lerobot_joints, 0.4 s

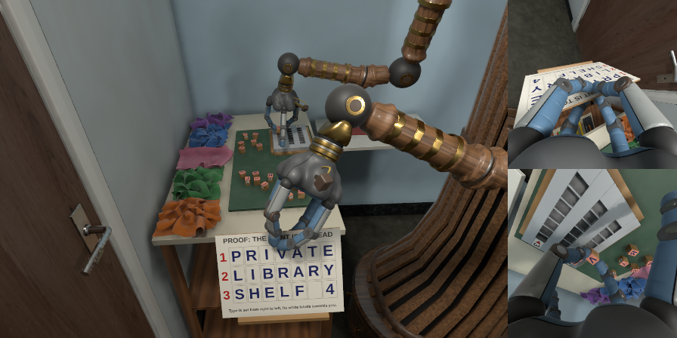R joints 86 11 -81 101 3 -93 -8, 583 -408 870, 15 -15 -98, 99 7 14, 19, tips 0 -19 179, 137 0 164, 0 20 178, -136 0 165. L joints -49 -11 49 125 -19 -88 -141, 588 402 1028, 48 43 -76, 58 49 65, 4, tips 0 12 175, 11 0 175, 0 -12 176, -11 -1 176. Torso joints 557. Base. Camera 575 835 1484, 9 -83 -55, -100 -6 -8
{"right_j1.pos": 86.3, "right_j2.pos": 11.3, "right_j3.pos": -80.6, "right_j4.pos": 100.9, "right_j5.pos": 3.2, "right_j6.pos": -92.9, "right_j7.pos": -8.1, "right_grip.pos": 10, "right_thumb_x.pos": 0.0, "right_thumb_y.pos": -18.9, "right_thumb_z.pos": 178.5, "right_index_x.pos": 137.1, "right_index_y.pos": 0.0, "right_index_z.pos": 164.4, "right_middle_x.pos": 0.5, "right_middle_y.pos": 20.2, "right_middle_z.pos": 178.2, "right_ring_x.pos": -136.4, "right_ring_y.pos": 0.0, "right_ring_z.pos": 165.3, "left_j1.pos": -49.0, "left_j2.pos": -11.0, "left_j3.pos": 49.0, "left_j4.pos": 125.1, "left_j5.pos": -19.0, "left_j6.pos": -87.7, "left_j7.pos": -141.1, "left_grip.pos": 2, "left_thumb_x.pos": 0.0, "left_thumb_y.pos": 11.6, "left_thumb_z.pos": 175.4, "left_index_x.pos": 11.0, "left_index_y.pos": 0.0, "left_index_z.pos": 175.4, "left_middle_x.pos": -0.3, "left_middle_y.pos": -11.8, "left_middle_z.pos": 175.7, "left_ring_x.pos": -10.9, "left_ring_y.pos": -0.9, "left_ring_z.pos": 175.6, "t1.pos": 556.8, "forward.pos": 0.0, "left.pos": 0.0, "turn_left.pos": 0.0}

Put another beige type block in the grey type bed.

{"right_j1.pos": 86.9, "right_j2.pos": 11.6, "right_j3.pos": -81.6, "right_j4.pos": 100.9, "right_j5.pos": 3.3, "right_j6.pos": -93.2, "right_j7.pos": -7.7, "right_grip.pos": 8, "right_thumb_x.pos": 0.0, "right_thumb_y.pos": -18.1, "right_thumb_z.pos": 177.8, "right_index_x.pos": 136.5, "right_index_y.pos": 0.0, "right_index_z.pos": 164.8, "right_middle_x.pos": 0.5, "right_middle_y.pos": 18.5, "right_middle_z.pos": 177.4, "right_ring_x.pos": -137.1, "right_ring_y.pos": 0.0, "right_ring_z.pos": 164.9, "left_j1.pos": -49.0, "left_j2.pos": -11.0, "left_j3.pos": 49.0, "left_j4.pos": 125.3, "left_j5.pos": -19.1, "left_j6.pos": -87.8, "left_j7.pos": -141.1, "left_grip.pos": 0, "left_thumb_x.pos": -6.0, "left_thumb_y.pos": -10.4, "left_thumb_z.pos": 159.4, "left_index_x.pos": -23.0, "left_index_y.pos": -18.1, "left_index_z.pos": 145.4, "left_middle_x.pos": 16.5, "left_middle_y.pos": 26.2, "left_middle_z.pos": 140.6, "left_ring_x.pos": 22.0, "left_ring_y.pos": 13.0, "left_ring_z.pos": 149.4, "t1.pos": 556.3, "forward.pos": 0.1, "left.pos": -0.2, "turn_left.pos": 0.0}
